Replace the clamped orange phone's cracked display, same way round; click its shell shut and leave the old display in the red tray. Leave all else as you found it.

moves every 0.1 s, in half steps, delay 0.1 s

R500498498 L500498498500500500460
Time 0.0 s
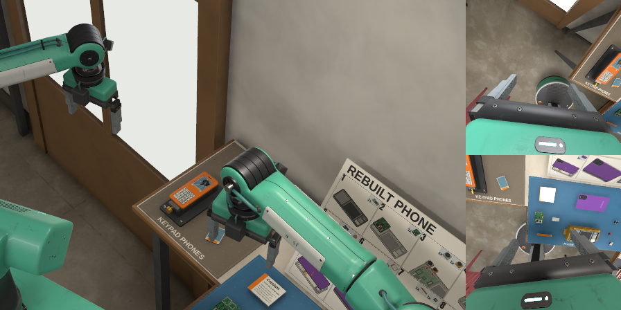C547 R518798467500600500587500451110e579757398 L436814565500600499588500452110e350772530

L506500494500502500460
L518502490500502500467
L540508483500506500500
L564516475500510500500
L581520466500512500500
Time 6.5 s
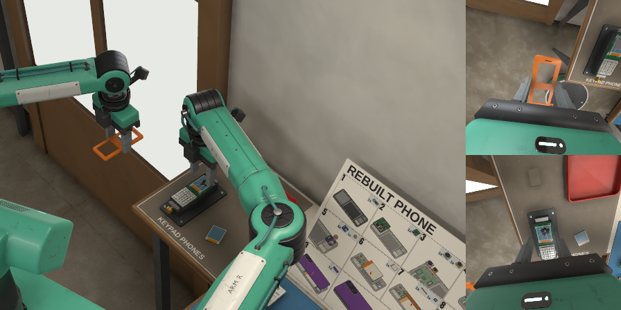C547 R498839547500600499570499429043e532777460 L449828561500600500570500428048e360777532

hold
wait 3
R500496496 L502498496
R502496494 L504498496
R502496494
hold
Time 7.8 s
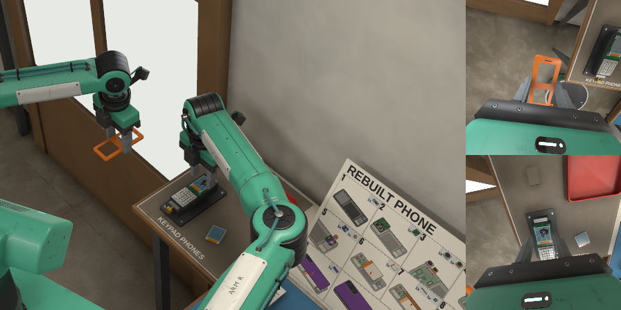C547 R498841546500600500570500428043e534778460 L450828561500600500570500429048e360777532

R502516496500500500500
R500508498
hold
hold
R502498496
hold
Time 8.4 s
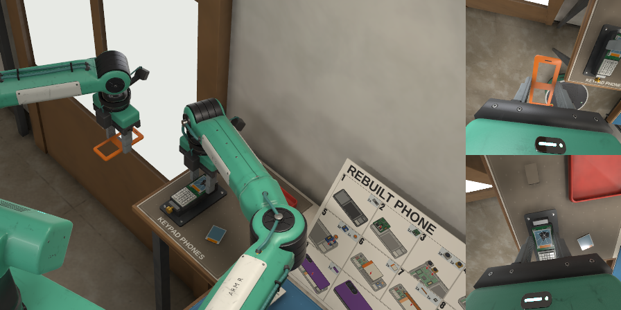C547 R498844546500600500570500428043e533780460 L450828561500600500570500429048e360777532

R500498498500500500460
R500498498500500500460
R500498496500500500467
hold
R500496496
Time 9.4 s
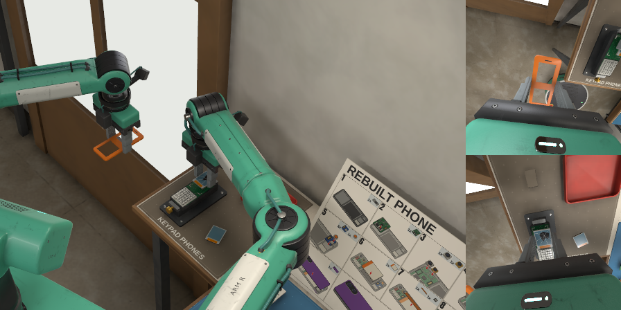C547 R502837546500600500570500428032e536776458 L450828561500600500570500429048e360777532

R584490486
R596496486
R600498486
R596502484
R588508484
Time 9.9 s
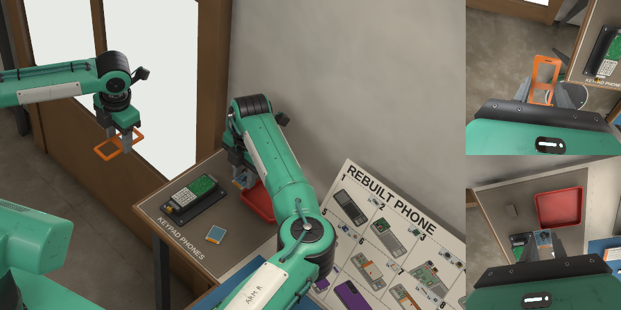C547 R527837543500600500570500428032e547776451 L450828561500600500570500429048e360777532

R566524489
R540542493
R518540496
R504526498
R500514496
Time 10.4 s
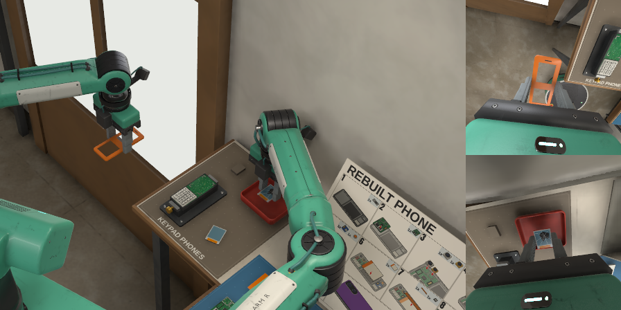C547 R537845541500600500570500428032e549781449 L450828561500600500570500429048e360777532

hold
hold
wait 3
R498496498
hold
R498498498
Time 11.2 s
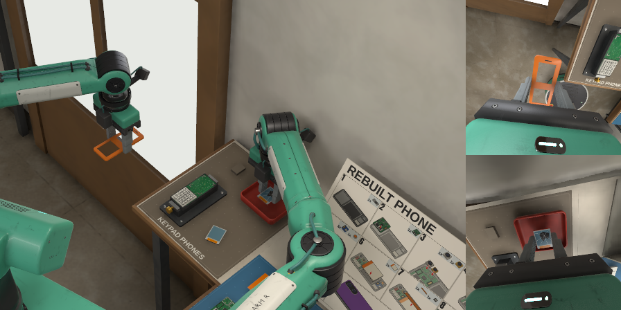C547 R537846541500600500570500428032e549781449 L450828561500600500570500429048e360777532

hold
hold
R500506498
R500516498
R500524496
R502526496
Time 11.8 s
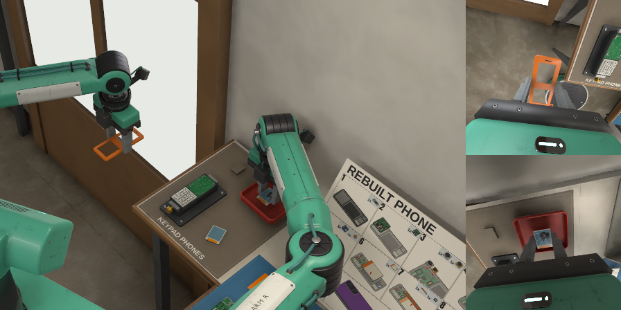C547 R537849542500600500570500428032e548783449 L450828561500600500570500429048e360777532

R502520496
R500510496
R500502498
hold
hold
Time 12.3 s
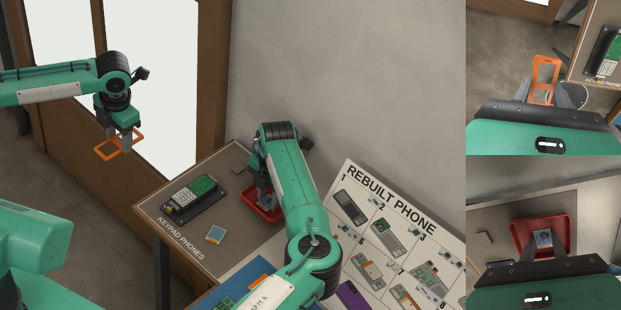C547 R537853541500600500570500428032e548785449 L450828561500600500570500429048e360777532

hold
R500498496502500500511
hold
hold
hold
R500490498
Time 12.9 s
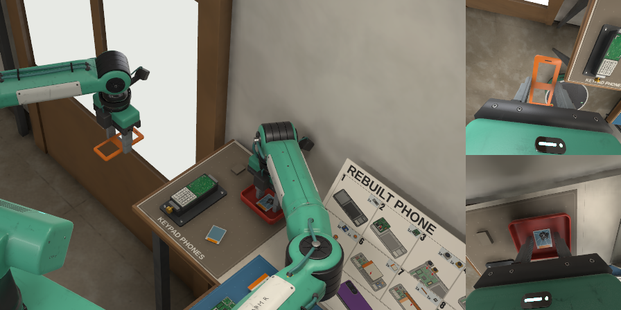C547 R537853541500600501570500428043e549785449 L450828561500600500570500429048e360777532

R500478498
R496460494
R490442490500498500500
R474444477498490500500
R451464457500482500500e522476482
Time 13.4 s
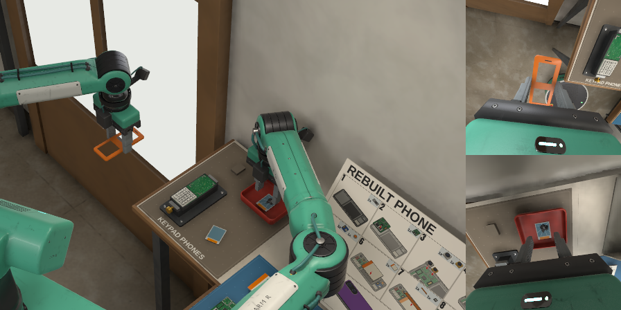C547 R534842539500600500572500431043e551779447 L450828561500600500570500429048e360777532

R435484441500476500500e528482475
R425492433500472500500
R419498432498470502500
R421500433498472502500
R435512443500478500500
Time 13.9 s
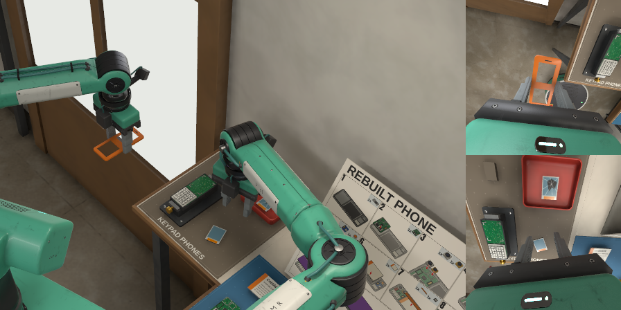C547 R514840522500600500587500451043e558775440 L450828561500600500570500429048e360777532

R457530463500484500500
R476536480
R490530490498496502500
R498518496
hold
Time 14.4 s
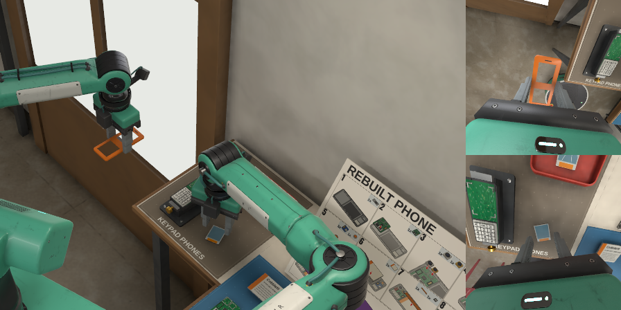C547 R508848517500600500591500458043e558779440 L450828561500600500570500429048e360777532

hold
hold
R500506498
R498516500
R498522500500502500500
R500522498
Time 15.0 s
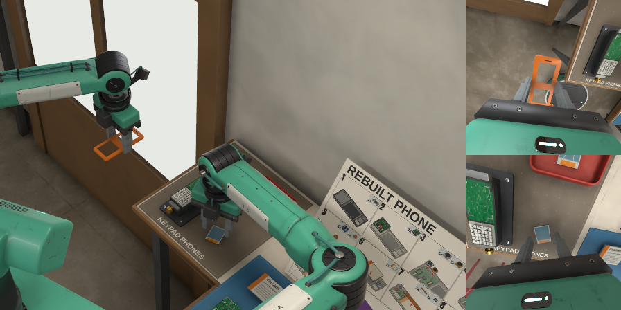C547 R507851518500600500591500458043e558781441 L450828561500600500570500429048e360777532

R500516498
R500510498
hold
hold
hold
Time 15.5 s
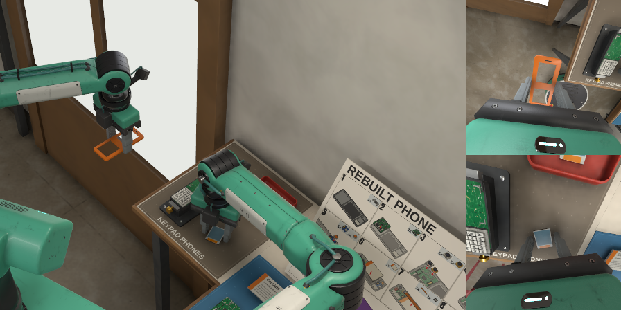C547 R507854518500600500591500458043e557783441 L450828561500600500570500429048e360777532

R500498498500500500460
R500498498500500500460
R500498498502500500466
hold
R500492496500500500500
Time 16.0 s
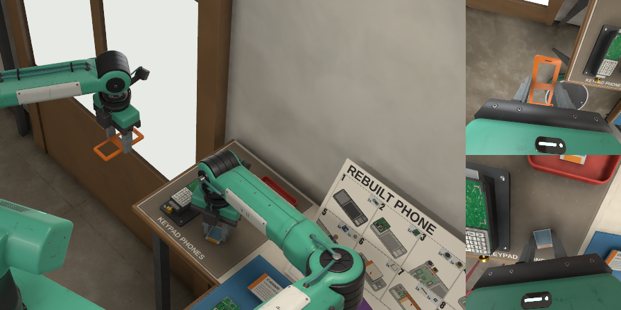C547 R507854518500600500591500458032e557783441 L450828561500600500570500429048e360777532

R500480496
R498458502
R496432510500504500500
R491426528500512500500
R483440550500520500500
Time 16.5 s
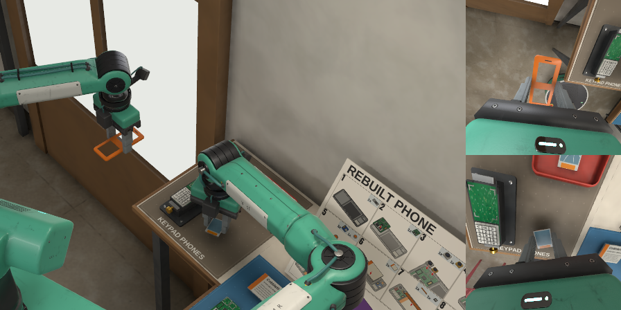C547 R507843520500600500589500455032e556777442 L450828561500600500570500429048e360777532

R475462572500526500500 L500498498
R472482587500532500500
R472496585502532498500
R475504570502528498500
R483514548502520500500
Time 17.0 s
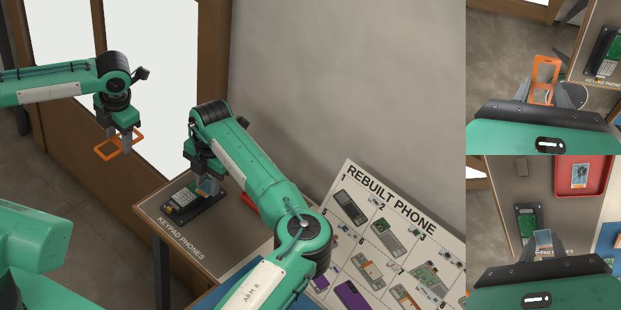C547 R500837541500600499574499433032e537776457 L450828561500600500570500429048e360777532

R492524524502510500500
R500528508
R502520500
R500510498
hold
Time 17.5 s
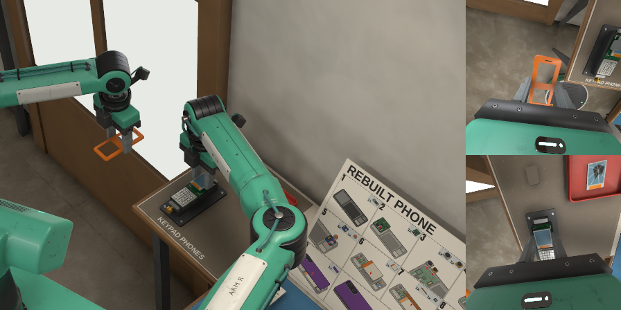C547 R498842546500600500570500428032e533779460 L450828561500600500570500428048e360777532

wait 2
R502498496
hold
R502498496
R502498496
R502498496
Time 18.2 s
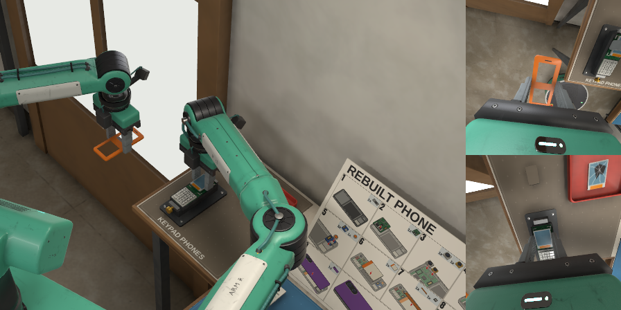C547 R498843546500600500570500428032e533779460 L450828561500600500570500429048e360777532

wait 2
R500500496
R500502496
R502504498500502500500
R502502498
R500500496
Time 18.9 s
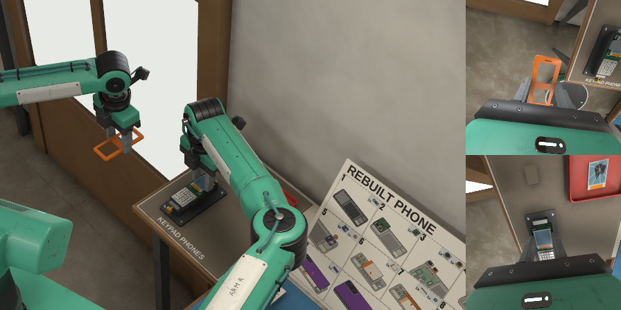C547 R499844546500600500569500428032e533780460 L450828561500600500570500429048e360777532

R500500496
R500502496
hold
R500504498
R500506498
R502504496
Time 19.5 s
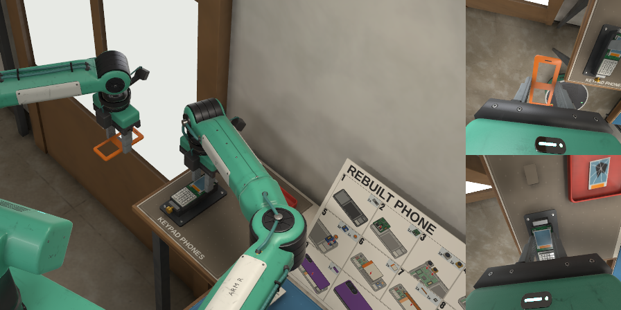C547 R498844546500600500569500428032e533780460 L450828561500600500570500429048e360777532

hold
hold
R502504496500500500511
hold
hold
hold
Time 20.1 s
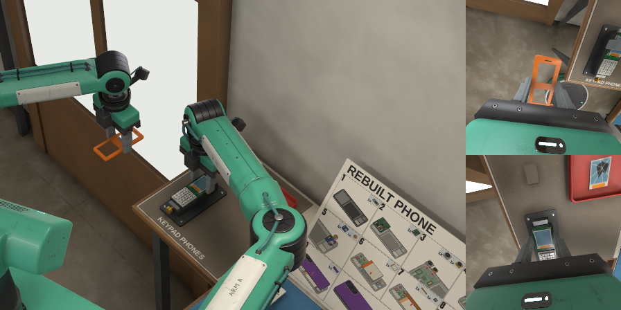C547 R498844546500600500569500428043e533780460 L450828561500600500570500429048e360777532

R502500496
R502490496
R504476496
R506452490
R514436482 L502498496
R533436463 L512498492
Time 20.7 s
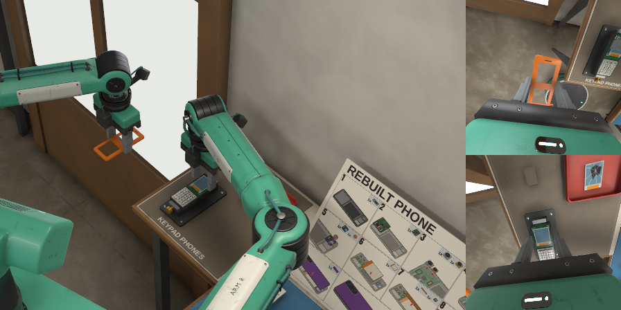C547 R499838545500600500569500428043e536775458 L450828561500600500570500428048e361777532

R553450441 L528502485
R567462429e575472443 L556506475
R573470423e575478437 L577508465
R572472421 L591510458
R571472423 L597512458
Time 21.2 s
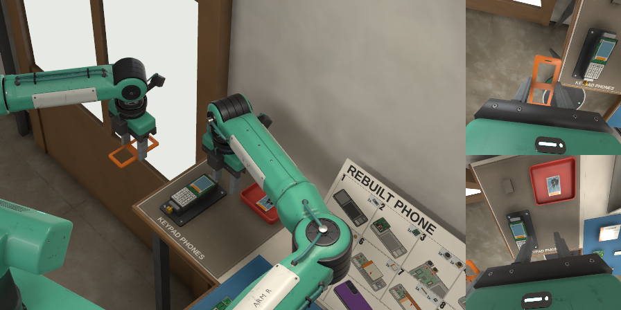C547 R515826528500600500569500428043e557768441 L464830555500600500570500429048e375778533

R565472429 L599512456
R557476435 L597514456e598504490
R541482453 L587520462
R523488472 L571526469
R508494488 L544538479
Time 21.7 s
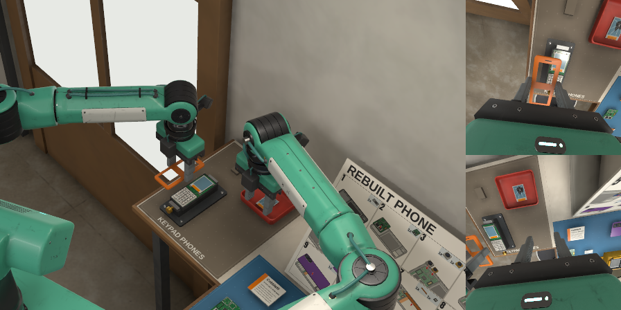C547 R530820512500600501569501428043e568766426 L490835544499600500570500429048e399781530

R500498496 L518540492
L502530498
L498516498
hold
hold
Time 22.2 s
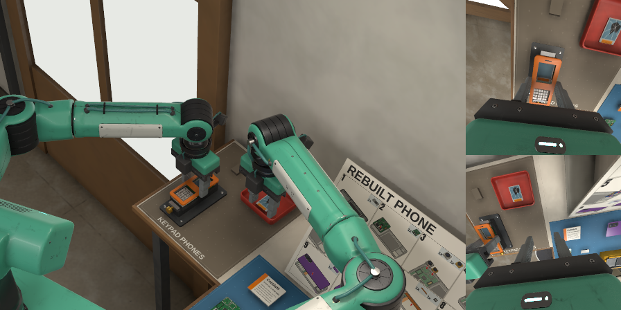C547 R531820511500600500569500428043e568766426 L494843542500600500570500429048e401785529

L498498498
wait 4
R496498500 L496498500
hold
R496498500
hold
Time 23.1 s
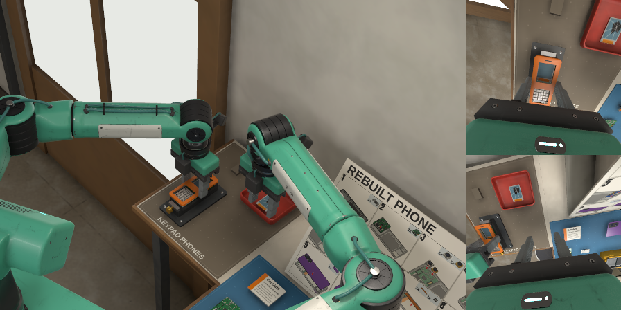C547 R530820511500600500569500428043e568766426 L494843542500600500570500429048e401785530

hold
L498502498
L498506498
L498508500
L498506500
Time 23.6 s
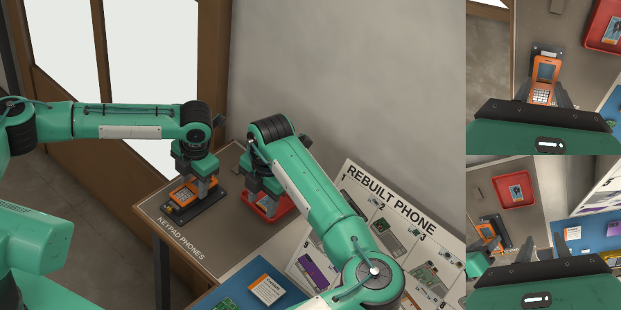C547 R530820511500600500569500428043e568766426 L494845542500600500570500429048e401786529

L498504498
L498502498
L496500500
L496502500
L498502498
L500504496
L500512496
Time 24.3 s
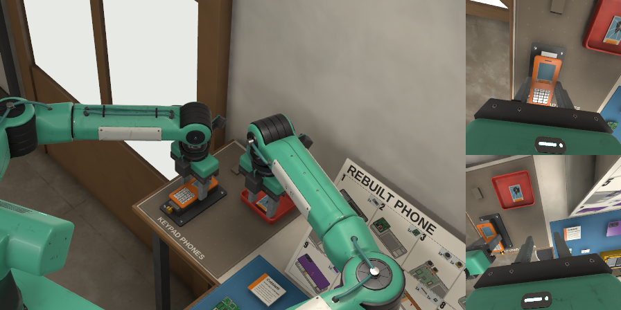C547 R530820511500600500569500428043e568766426 L494845542500600500570500429048e401786529

L498520498
L498524498
L498522498
L498512498
L498504498
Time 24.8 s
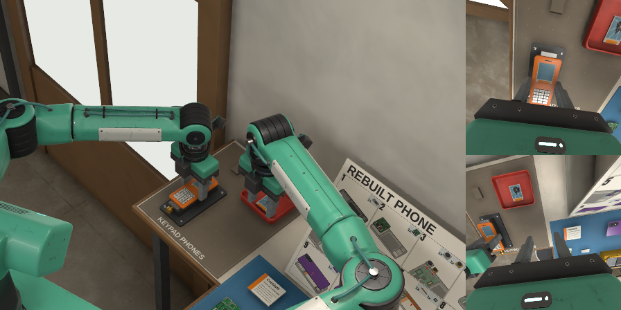C547 R530820511500600500569500428043e568766426 L494846542500600500570500429048e401787529

L498500498
L498496498e504492500
hold
hold
hold
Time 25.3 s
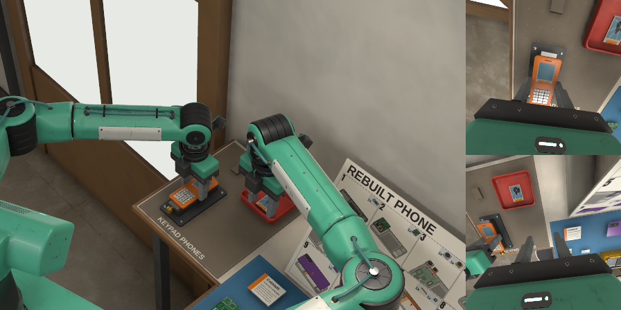C547 R530820512500600500569500428043e568766426 L494846542500600500570500429048e401785530

hold
L498496498500500500527
hold
hold
hold
L498492498
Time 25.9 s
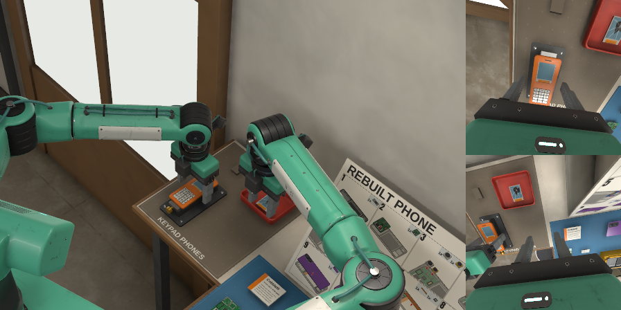C547 R530820511500600500569500428043e568766426 L494845542500600500570500429075e401785530

L498480498
L496458498
L494434498
L490418498
L484414494
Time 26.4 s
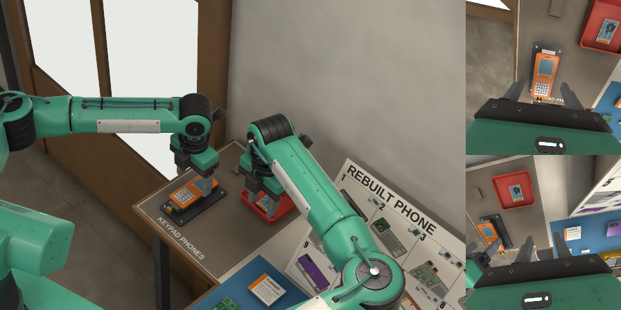C547 R530820511500600500569500428043e568766426 L493834542500600500570500428075e399779530

L484428494e494466502
L488452496e496472500
L492474498
L496490498
hold
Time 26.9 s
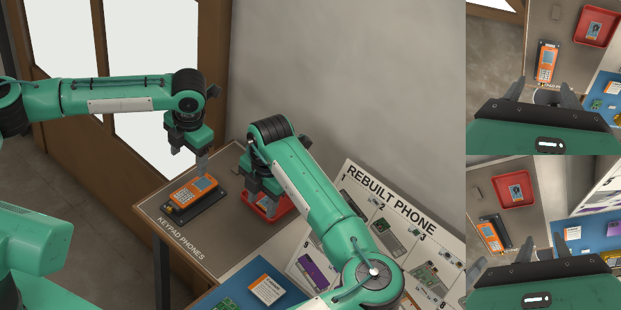C547 R530820511500600500569500428043e568767426 L490820541500600500570500429075e397773531

L498498498
L498498498
hold
hold
hold
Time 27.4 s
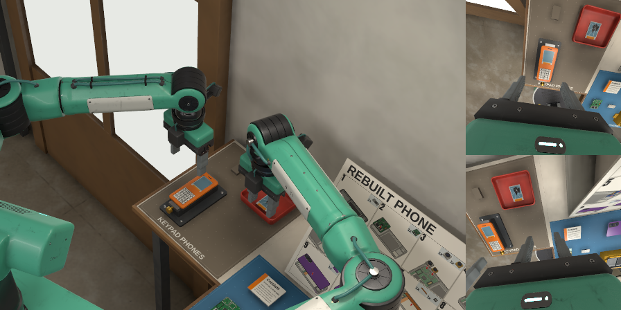C547 R530820511500600500569500428043e568767426 L490820541500600500570500429075e397773531

hold
hold
hold
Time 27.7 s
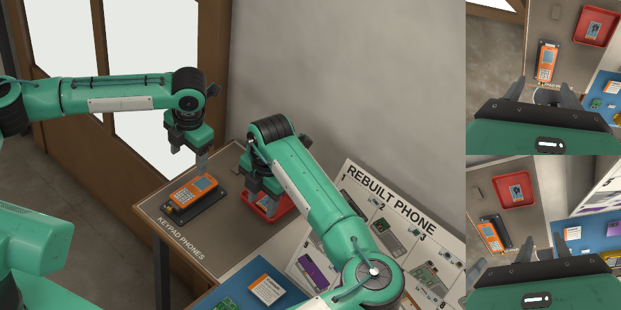C547 R530820511500600500569500428043e568767426 L490820541500600500570500429075e397773531

hold
hold
hold
hold
hold
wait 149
done
